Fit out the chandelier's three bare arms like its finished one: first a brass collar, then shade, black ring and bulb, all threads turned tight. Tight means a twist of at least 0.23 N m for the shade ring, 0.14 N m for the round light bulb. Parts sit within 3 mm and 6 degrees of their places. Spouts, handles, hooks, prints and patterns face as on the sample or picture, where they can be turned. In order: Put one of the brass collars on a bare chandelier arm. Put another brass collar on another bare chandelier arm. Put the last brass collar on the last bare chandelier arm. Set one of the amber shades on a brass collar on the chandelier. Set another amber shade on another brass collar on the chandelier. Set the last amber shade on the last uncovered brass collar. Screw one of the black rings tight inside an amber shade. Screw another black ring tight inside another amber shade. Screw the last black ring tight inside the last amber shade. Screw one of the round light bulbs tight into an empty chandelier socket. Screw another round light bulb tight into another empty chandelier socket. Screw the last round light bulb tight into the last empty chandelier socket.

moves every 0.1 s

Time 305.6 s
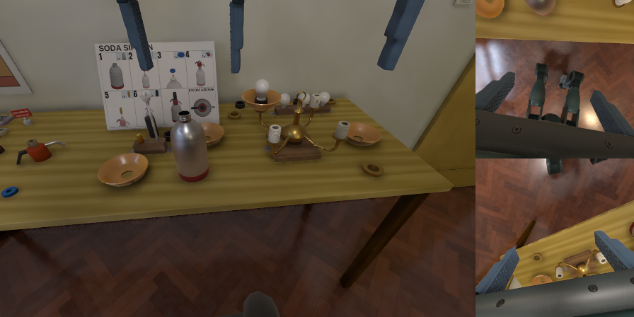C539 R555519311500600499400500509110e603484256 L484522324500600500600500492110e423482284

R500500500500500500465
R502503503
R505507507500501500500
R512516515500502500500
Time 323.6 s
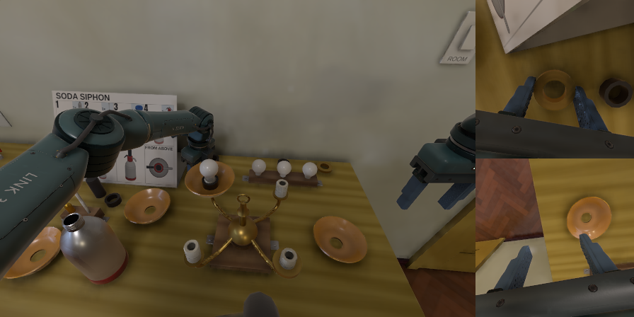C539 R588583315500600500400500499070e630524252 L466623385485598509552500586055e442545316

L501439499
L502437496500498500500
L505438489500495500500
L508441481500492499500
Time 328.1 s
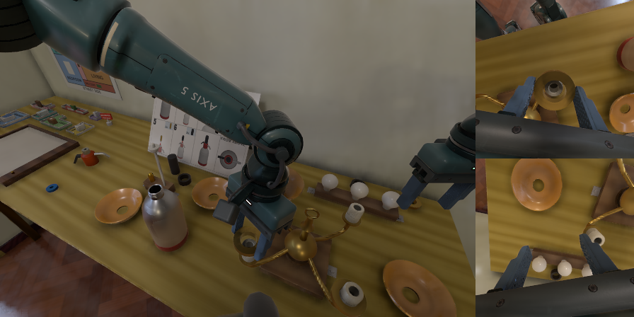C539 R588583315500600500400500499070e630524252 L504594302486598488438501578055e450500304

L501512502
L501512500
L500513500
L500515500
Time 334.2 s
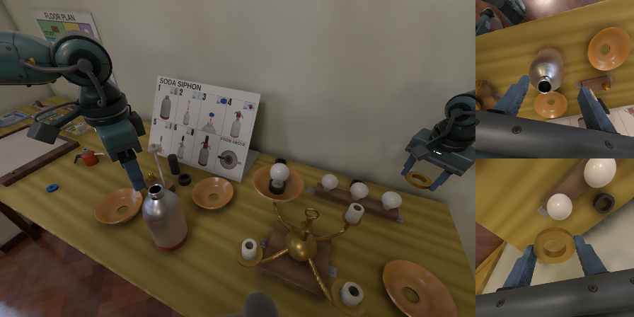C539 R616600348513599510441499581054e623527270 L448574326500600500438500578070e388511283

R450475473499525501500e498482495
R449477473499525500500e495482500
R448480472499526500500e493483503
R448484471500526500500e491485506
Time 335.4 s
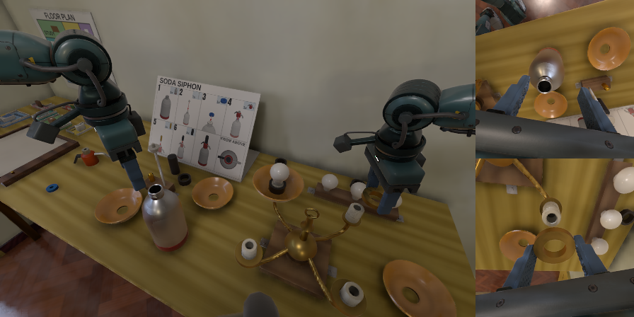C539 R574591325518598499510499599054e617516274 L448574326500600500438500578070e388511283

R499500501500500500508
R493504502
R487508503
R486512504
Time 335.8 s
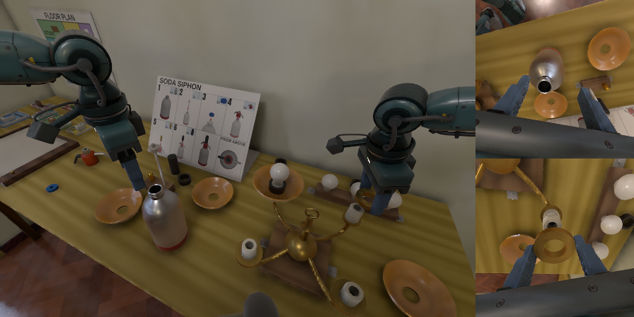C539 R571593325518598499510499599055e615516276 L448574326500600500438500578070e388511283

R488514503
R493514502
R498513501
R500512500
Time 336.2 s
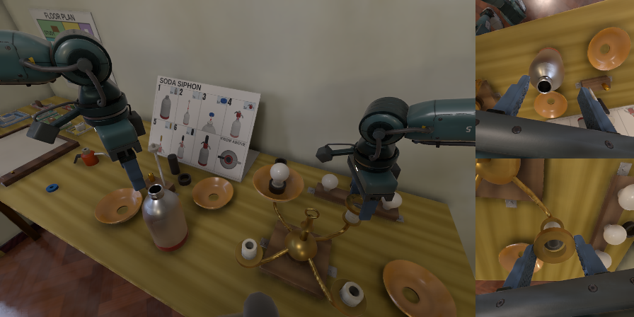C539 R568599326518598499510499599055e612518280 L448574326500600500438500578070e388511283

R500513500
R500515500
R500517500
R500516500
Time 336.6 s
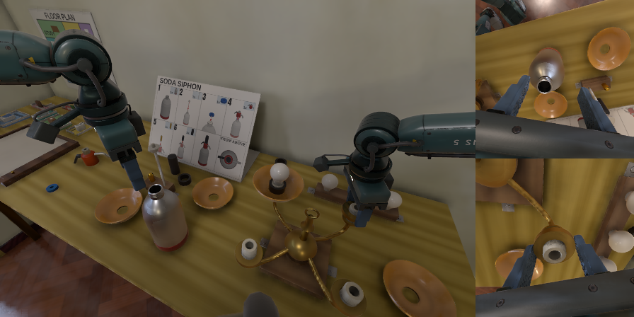C539 R568606326518598499510499599055e612521282 L448574326500600500438500578070e388511283

R500513500
R500507500
hold
R500500500
hold
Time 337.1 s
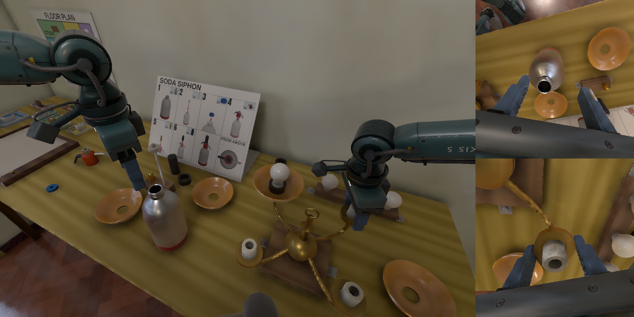C539 R568609326518598499510499599055e612523283 L448574326500600500438500578070e388511283

R500500500500500500515
hold
hold
hold
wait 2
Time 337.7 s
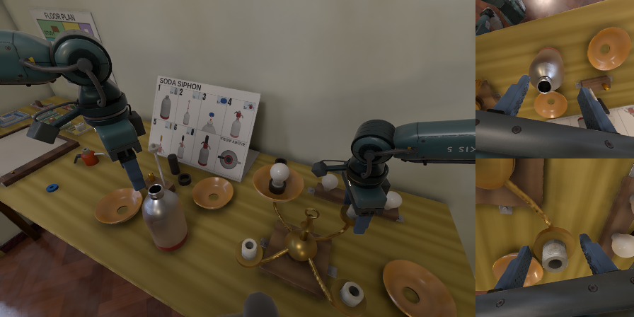C539 R568609326518598499510499599070e612523282 L448574326500600500438500578070e388511283

R500492500 L503495501501508501460
R500482500e500489496 L507492503502517501500
R501471500 L512492505504529503500
R505465501 L516496507505539504500
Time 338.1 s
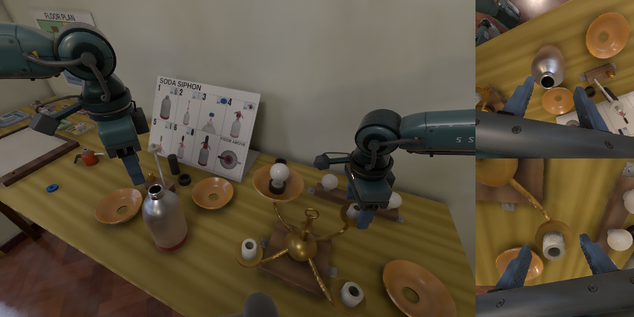C539 R568604326517598499510499599070e612520281 L450572327499600502451498587057e389510285

R520464509500500504500 L519498509505545506500
R536466516500500508500 L519500509505546507500e516495513
R546472520500500510500 L519501509504546508500e516495512
R546479520500500510500 L519503508504546509500e516496512
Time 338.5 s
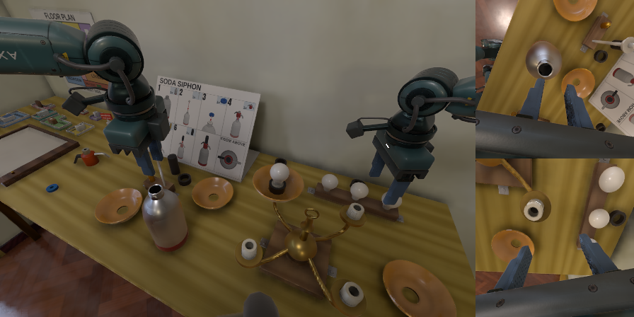C539 R579589331510599500510499599070e619519271 L458571331494599512515489598030e396508290

R536487516500500508500 L519504509503545510500e517498513
R523492510501500505500 L519503509503545511500e518498513
R511496505 L519504508502545512500e519498513
L519504508502545513500
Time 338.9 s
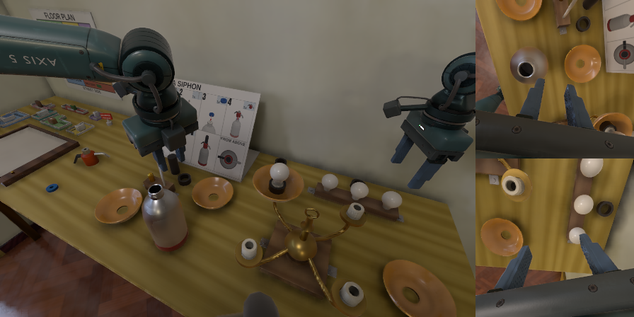C539 R592583337500600500511500599070e622520268 L467573335489597523579494561030e403507296

L519506508501545515500
L519507509501544516500
L519509509500544517500e522498511
L519512508500544518500
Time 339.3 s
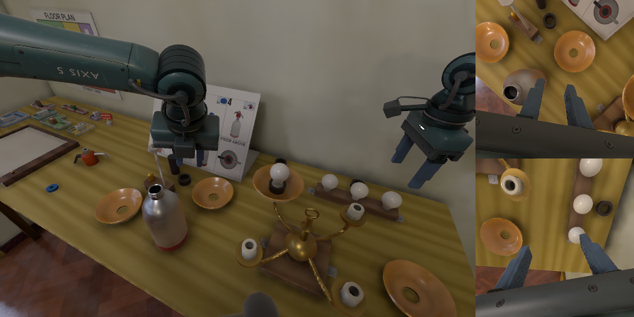C539 R592583337500600500511500599070e622520268 L474575338486594531599512509030e413507301

L519516508500543519500
L519520508499542520500
L518528508498541521500
L518537508498540521500
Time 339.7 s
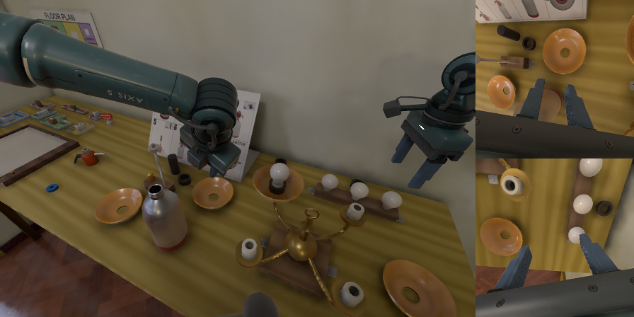C539 R592583337500600501511499599070e622520268 L483585342481589541572541445030e424509307

L515548507499534518500e532519515
L511557505499525514500e531524514
L507559502499515509500
L503555500499507504500
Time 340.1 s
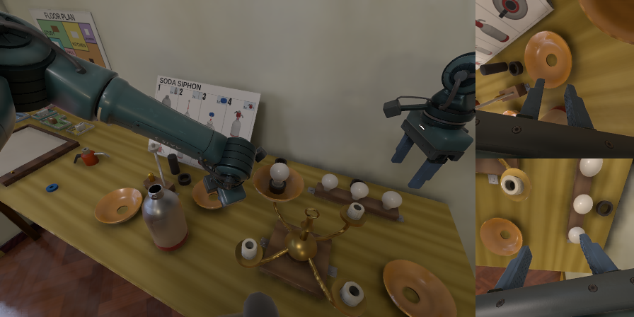C539 R592583337500600500511500599070e622520268 L488607345479586547536551422030e437519313

L500541500
L499526501
L499512501
hold
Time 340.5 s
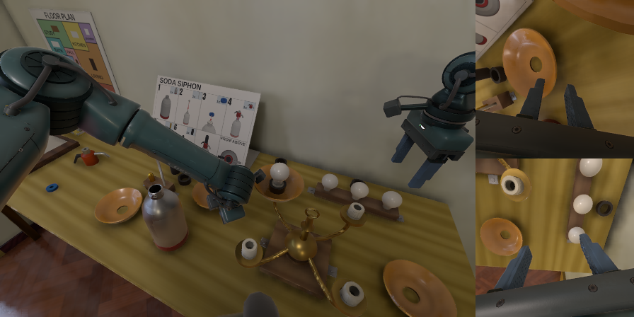C539 R592583337500600501511499599070e622520268 L488620345479586547534551421030e440527315

L500500500
hold
L500500501
L499503503
L498508505
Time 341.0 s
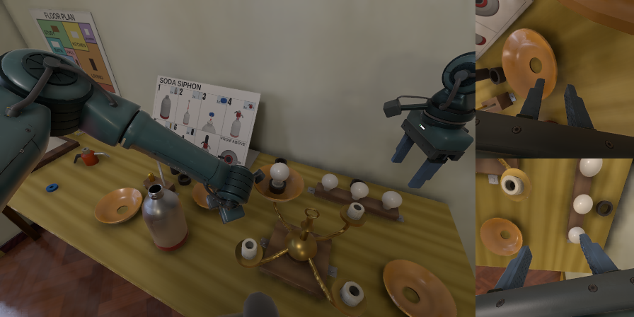C539 R592583337500600501511500599070e622520268 L488620346479586547535551421030e440528315

L497512507
L496514509501500500500
L497513508
L498510506500500500494
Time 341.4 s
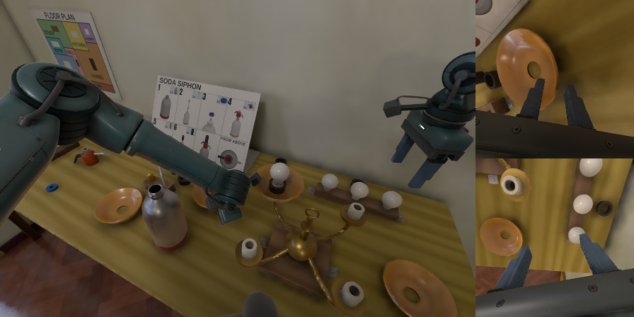C539 R592583337500600500511500599070e622520268 L486626349479586547535552422030e440532316

L499505503500500500500
L499502501
L500500500500500500494
L500500500
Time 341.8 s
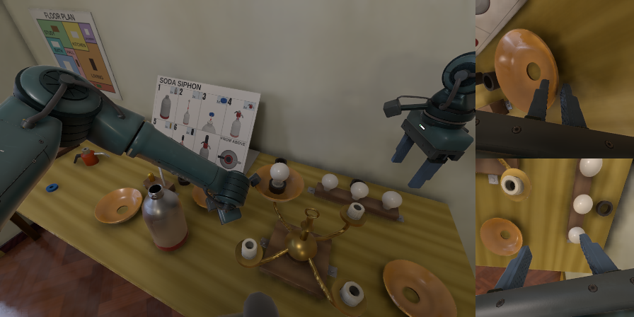C539 R592583337500600501511500599070e622520268 L486627350479586547535552422018e440532316

L500500500500500500494
hold
L500500500500500500496
hold
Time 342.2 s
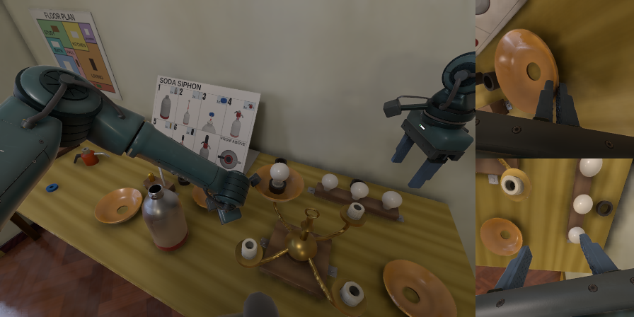C539 R592583337500600500511500599070e622520268 L486627350479586547535552422006e440532316

L500500500500500500497
hold
hold
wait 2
L500492500
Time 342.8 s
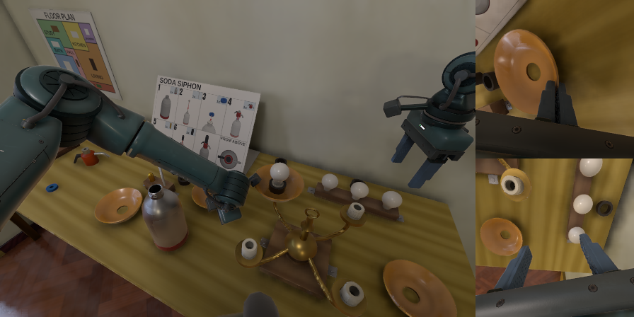C539 R592583337500600500511500599070e622520268 L486627349479586547535552422003e440532316

L500482500
L500465501
L501450500501499500500
L503441498501496497500
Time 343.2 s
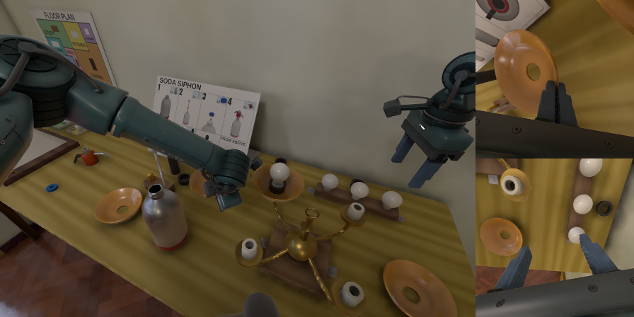C539 R592583337500600500511500599070e622520268 L486610349479586547536552422003e437524314

L506440494500491493500
L510443488499482487500
L515449482498474482500
L519459478498467479500
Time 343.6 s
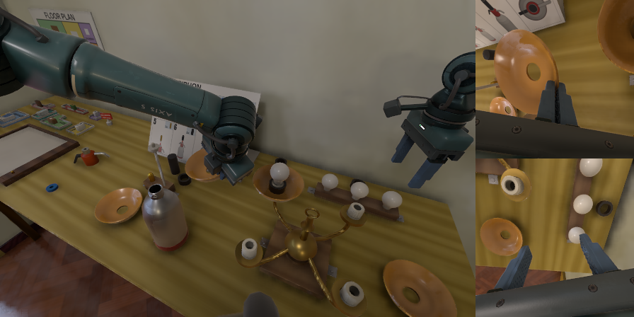C539 R592583337500600500511500599070e622520268 L490590344484590541561542433003e431512310

L521469476497464478500e498488495
L521478476496463479500e501491497
L521483476495462480500e502494498
L521487476493462481500e503497499
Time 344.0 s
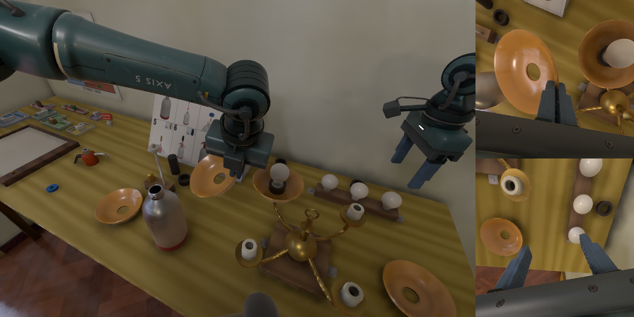C539 R592584337500600500511500599070e622520268 L500579333495596528598511483003e431509308

L521490476492461482500e503497499
L521492475492461483500e504497499
L521493475491461485500e505498499
L521495475489460487500e506498500
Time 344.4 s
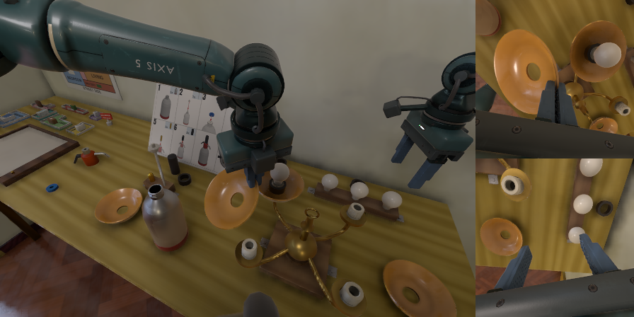C539 R592583337500600500511500599070e622520268 L509575322506599515591489539003e432507308

L521495476488460487500e506498500
L521496475487460489500e506497500
L521496475485460490500e507497499
L521495475484460492500e507496499
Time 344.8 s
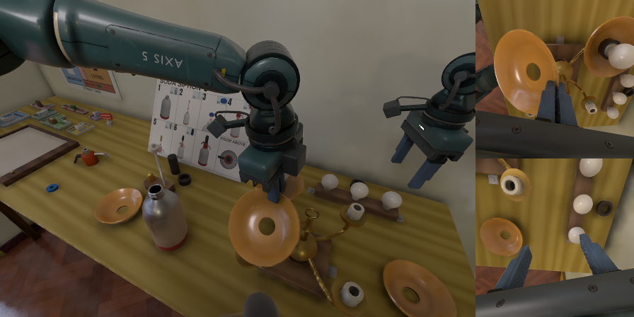C539 R592583337500600500511500599070e622520268 L517574313515599504558488581003e435506308

L521495476483461493500e507496499
L521497475483461494500
L521498475481461496500
L520499475480461497500
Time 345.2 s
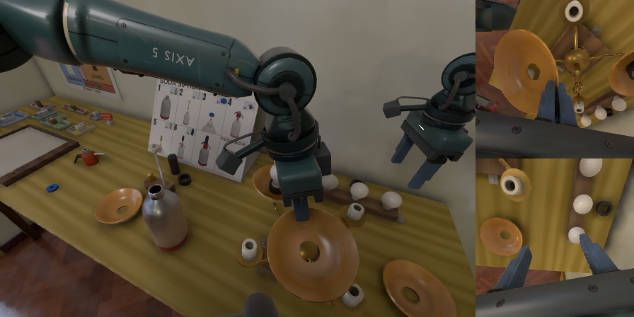C539 R592584337500600500511500599070e622520268 L527573301527596489497513599003e438505307

L520501476479462498500
L520505475478463500500e512497498
L521508475477463501500
L520516476477465502500
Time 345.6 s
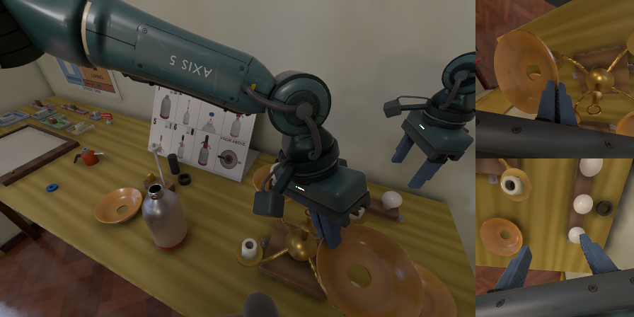C539 R592583337500600500511500599070e622520268 L536575291537590477447541574003e443503307

L517523479479470502500
L511524487486481502500
L505519494493491501500
L501511498
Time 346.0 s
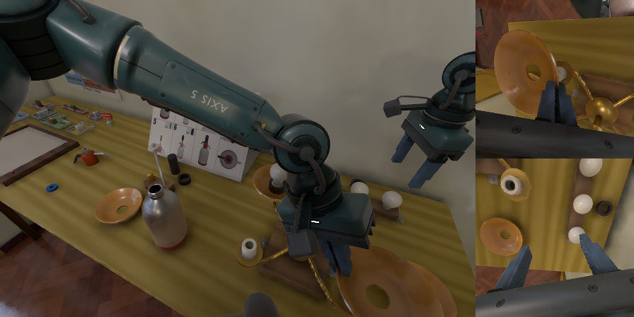C539 R592583337500600500511500599070e622520268 L540585286541586470430551551003e449507308

hold
hold
hold
L496503507
L493508513
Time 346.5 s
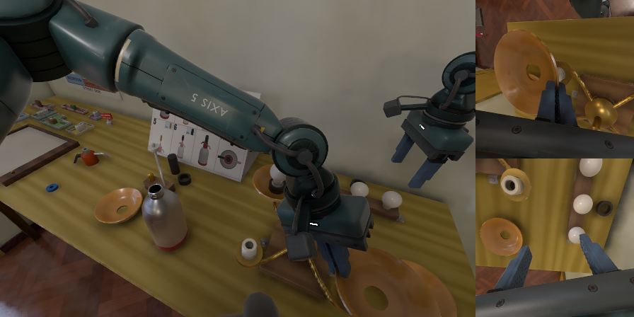C539 R592583337500600501511499599070e622520268 L539586287541586471431550551003e448508309

L493513513
L495515510
L497515506
L499512502
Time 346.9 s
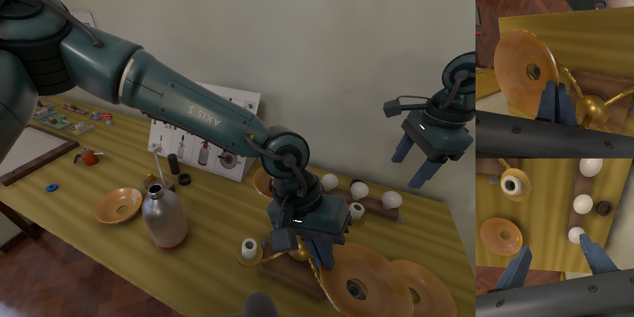C539 R592583337500600500511500599070e622520268 L537592291541586470431551551003e447512311

L500512500
L500514499
L500515500
L499513500
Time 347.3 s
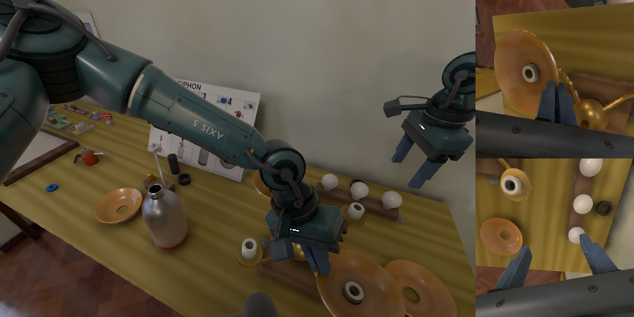C539 R592583337500600500511500599070e622520268 L537597291541586471431551551003e448515312

L499508500
hold
hold
L500500500500500500521
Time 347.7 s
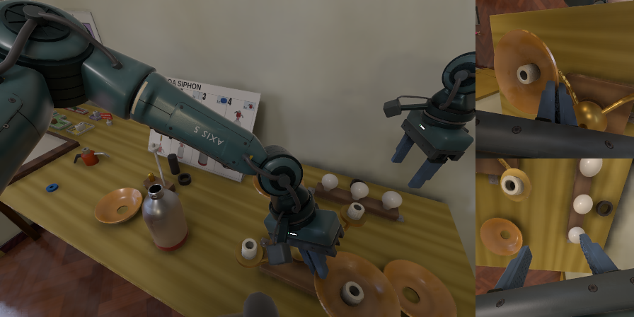C539 R592583337500600501511499599070e622520268 L537599291541586470431551551003e449516312

hold
hold
hold
hold
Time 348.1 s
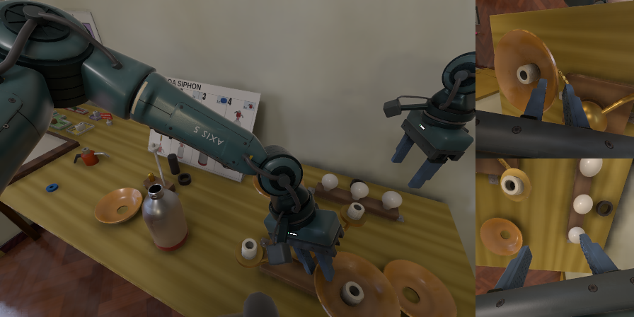C539 R592583337500600500511500599070e622520268 L537599291541586470431551551024e449516312

hold
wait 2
L497493502
L494484505
L492470506
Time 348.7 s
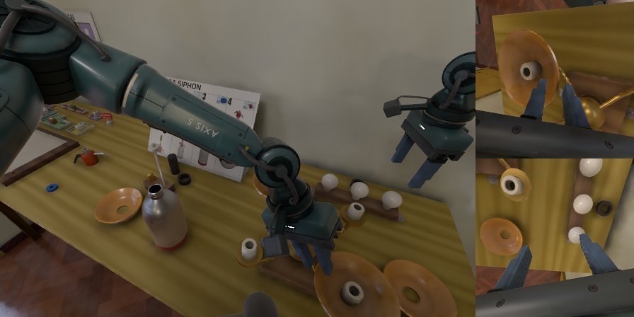C539 R592583337500600500511500599070e622520268 L535595292541586470431551551024e446515312

L492459505500499500506
L488449506
L481445508500498501500
L469450513500497501500
